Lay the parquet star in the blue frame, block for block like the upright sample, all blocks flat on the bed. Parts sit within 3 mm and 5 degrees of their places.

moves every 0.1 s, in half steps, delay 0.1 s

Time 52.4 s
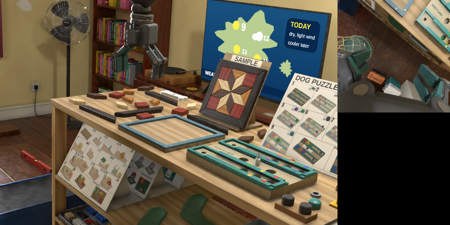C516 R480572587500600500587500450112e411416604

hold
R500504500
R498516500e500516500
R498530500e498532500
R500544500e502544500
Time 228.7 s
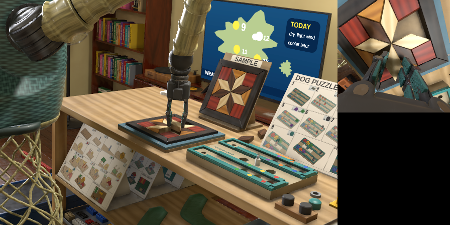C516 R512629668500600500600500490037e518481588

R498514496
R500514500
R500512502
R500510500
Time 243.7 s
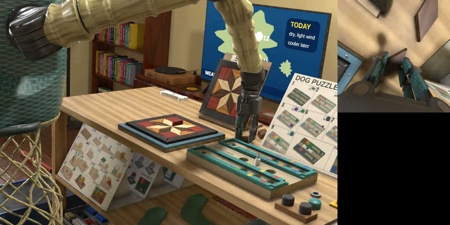C516 R576639669500600500588500452037e529503590

R486452499
R468438499500496500500e481456477
R442440500498490500500e477450475
R418454501498486500500e475448479
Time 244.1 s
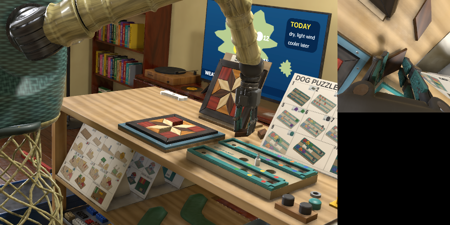C516 R573630669500600501588500453037e526496588

R402476500500486500500e476454487
R396490500500484502500e478460493
R394498500500484502500e480466499
R396500500498484502500e482470503
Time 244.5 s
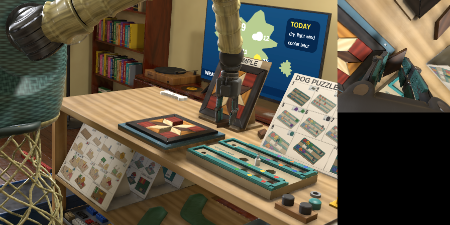C516 R557624668501600500592499462037e521485584

R396500500498484502500e484470509
R396500498500484502500e483470513
R398500500500484502500e483470517
R398502500500484502500e483474523
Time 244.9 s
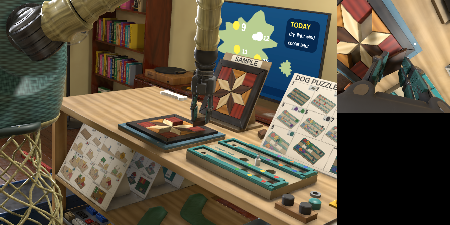C516 R531623668501600500597499475037e516478587

R406504500500484502500e483476527
R412506499500486500500e487480529
R424512499500488500500
R440518500500490502500
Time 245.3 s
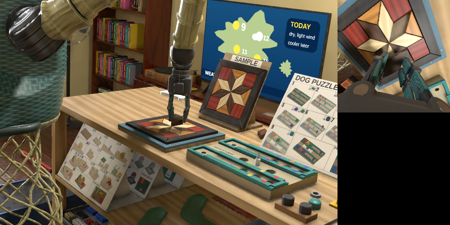C516 R511624668501600500599499486037e513472593

R464522501
R484522501
R494514500
hold
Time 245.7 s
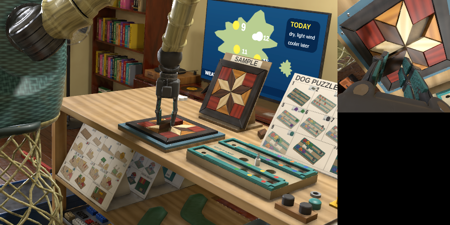C516 R502629668500600500600500490037e512472600

hold
hold
R502506502
R502512502
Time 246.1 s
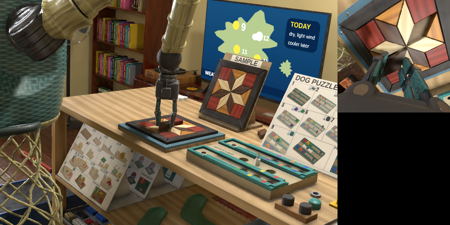C516 R502629668500600500600500490037e513472600

R502514502
R500514502
R498514500
R500512500
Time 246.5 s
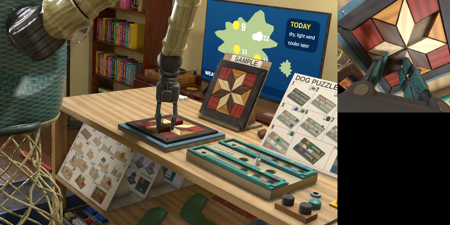C516 R502632668500600500600500490037e514474603

Re504506502
hold
hold
hold
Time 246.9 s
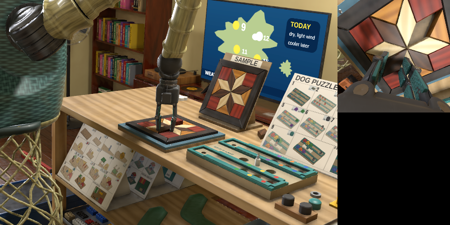C516 R502634668500600500600500490037e514475604

R498500500500500500511
hold
hold
hold
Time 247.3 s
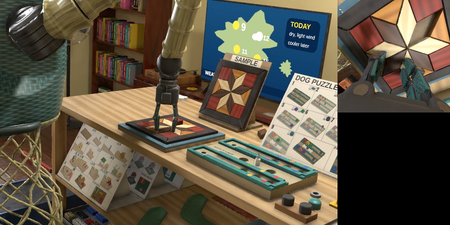C516 R502634668500600500600500490048e514475604

R500492502
R500480502
R510464502500502500505e489484468
R526444503500504500500e486480447
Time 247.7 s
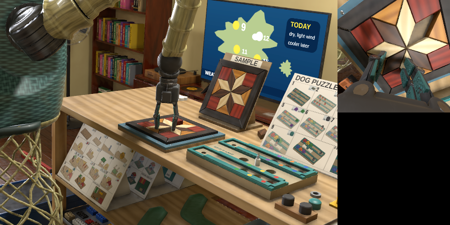C516 R502632668500600500600500490048e514474602

R552446504500510500500e492488444
R580468507500516500500e508510456
R600490512500520500500e517526473
R608500514500520500500e521532483
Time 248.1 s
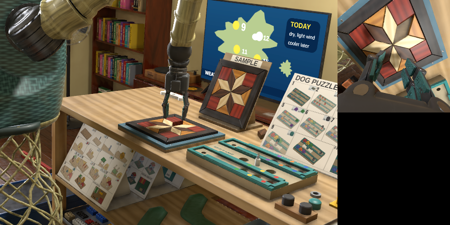C516 R510622669500600500599500485053e513472592

R608500514500520500500e522534489
R606498514500522498500e520534497
R603498516500522498500e520532503
R605500518500520498500e520534509
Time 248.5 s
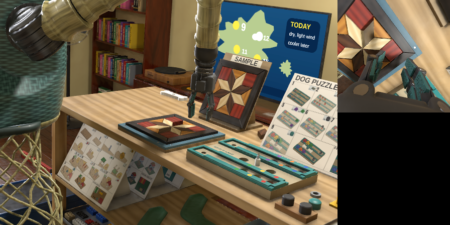C516 R536622672500600500595500468053e517479588

R605500520500520498500e519534515
R603500520500522498500e519534521
R603498522500522498500e521536527
R603498526500520498500e521540531
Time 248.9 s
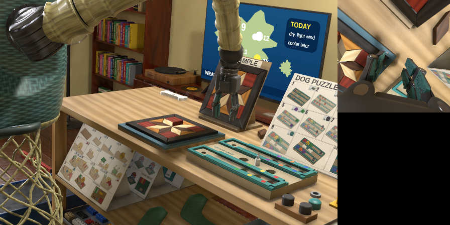C516 R559622676499600500588501453053e522487591

R603500530500520498500e521544537
R601500534500520498500e518544545
R598500540500520498500e518546555
R592500550500520496500e516550561
